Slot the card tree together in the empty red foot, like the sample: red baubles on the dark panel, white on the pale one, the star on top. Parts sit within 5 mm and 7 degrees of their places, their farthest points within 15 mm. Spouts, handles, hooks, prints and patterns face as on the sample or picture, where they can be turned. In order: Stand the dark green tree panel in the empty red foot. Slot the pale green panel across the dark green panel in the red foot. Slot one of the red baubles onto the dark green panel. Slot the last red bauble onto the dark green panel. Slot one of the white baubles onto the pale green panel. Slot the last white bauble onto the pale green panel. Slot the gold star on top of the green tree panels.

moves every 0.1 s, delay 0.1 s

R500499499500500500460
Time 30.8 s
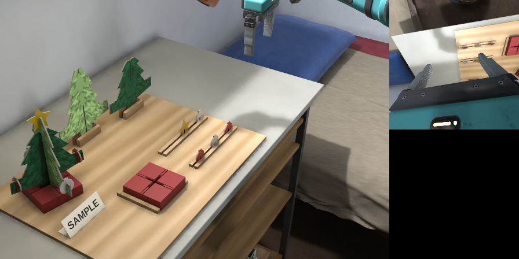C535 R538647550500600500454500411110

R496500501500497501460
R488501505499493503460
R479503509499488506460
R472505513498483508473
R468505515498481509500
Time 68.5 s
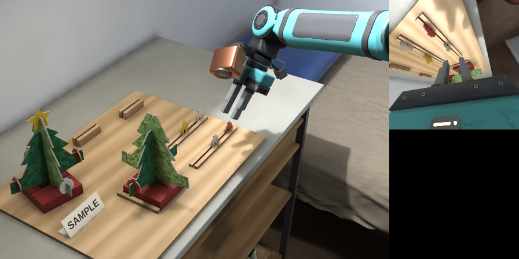C535 R523685534459584464567501426024

R515513546501479498500
R511519537500482498500
R505524520500488498500
R500522506
R498515497
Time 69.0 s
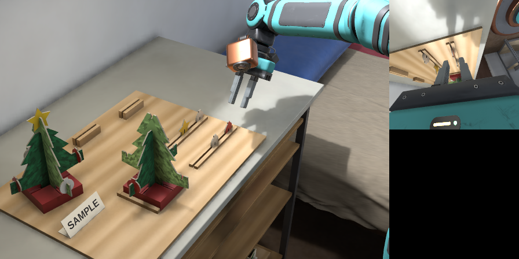C535 R528692551471584455584500446024

R498507496
hold
hold
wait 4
R500498498
hold
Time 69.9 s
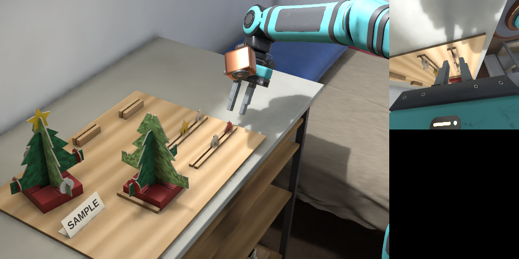C535 R527695550472585455585500447024

hold
hold
R497507496
R493515493501499500500
R492521490
R493519490
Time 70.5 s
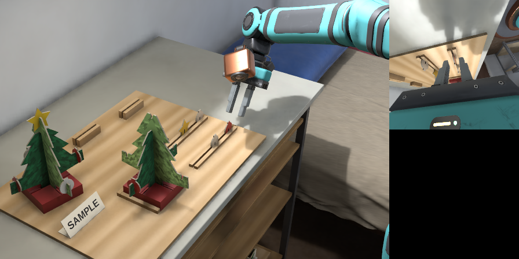C535 R526698549472585455585500447024

R497512492
hold
R500500498
hold
R500499499500500501476
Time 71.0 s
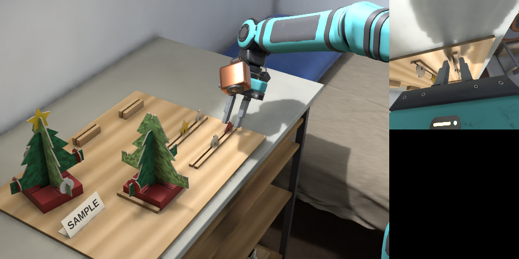C535 R524703547472585455585500447024

hold
hold
hold
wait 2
R500487499
R500473499500501500500
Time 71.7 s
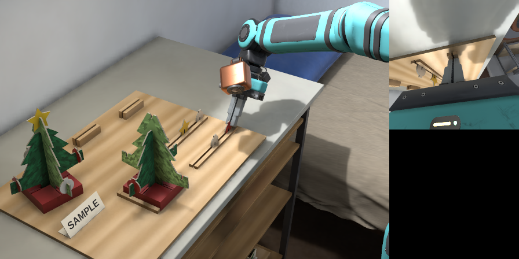C535 R524703547472585455585501447002

R497458495500504500500
R494452490500508500500
R488458484500514500500
R485468479500518500500
R482480477500521500500
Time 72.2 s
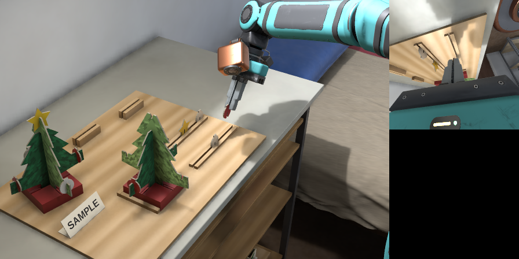C535 R522688544468585458580500440002

R483487476500522500500
R482492476500523501500
R483494477500522501500
R483495477500522501500
R483495477500522500500
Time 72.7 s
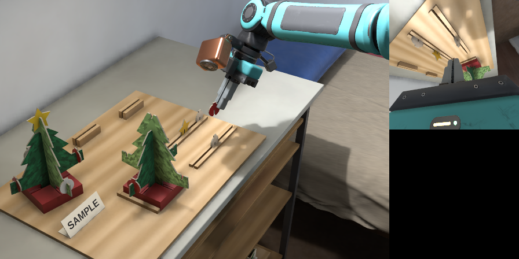C535 R513682533455585472553500416002

R483496477500522500500
R484495477500522501500
R484495477501522501500
R484494477501522501500
R484495477501522500500
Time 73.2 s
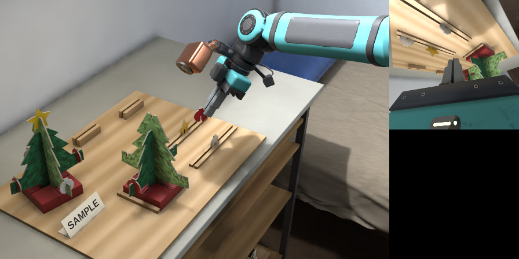C535 R506680524449585488522500402002

R484495478500522500500
R485495478500522500500
R485495478500522500500
R485495478500522501500
R485495478500522501500
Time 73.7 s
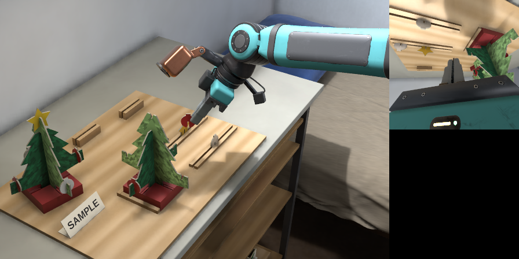C535 R499679515448585504491500400002

R485496477500522501500
R486496477500522500500
R487498478500521500500
R488503481500519501500
R492510487500513501500
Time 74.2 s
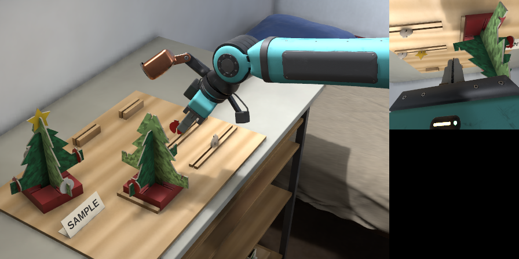C535 R492678504453585523456500410002

R495516492500508500500
R499513496
hold
hold
hold
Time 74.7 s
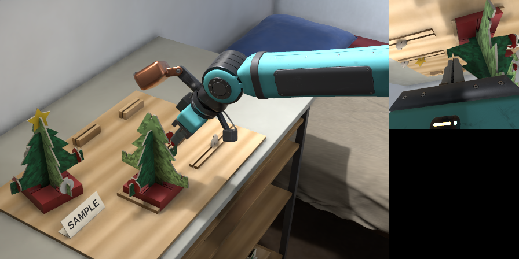C535 R490683502455585527448500415002

hold
hold
hold
R501499501
hold
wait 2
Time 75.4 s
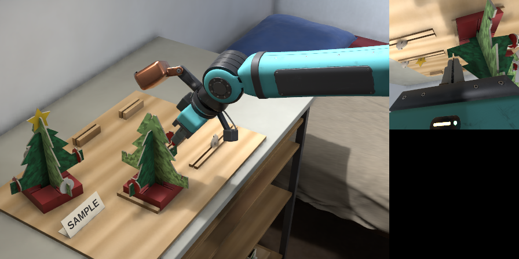C535 R490683502455585527448500415002

R503501499
R504504499500501500500
R504509499
R503512499499501501500
R502515500498500502500
R502516500497500502500
